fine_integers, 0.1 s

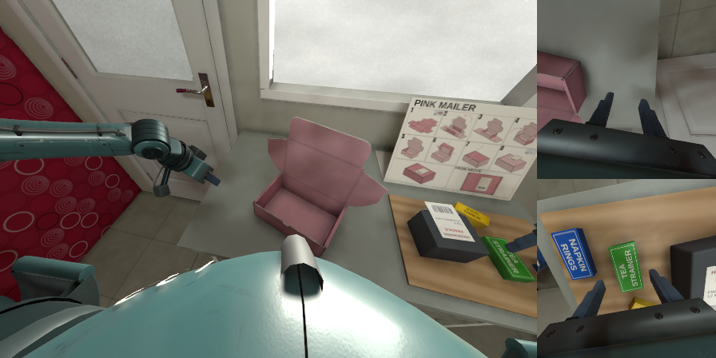R 349 -613 89, 0 0 -100, 2 100 0, 77. L 438 231 134, 37 -19 -91, 47 88 0, 44. Base. Head 7 49. Camera 107 10 533, 66 9 -75, 13 -99 0
34908,-61320,8906,341,31377,9,7650,43766,23099,13417,6566,26395,-1424,4439,0,0,0,1297,8489

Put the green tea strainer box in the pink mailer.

34932,-61271,8342,337,31371,13,7650,43790,23086,13401,6569,26399,-1421,4439,19,-15,4,1319,8488
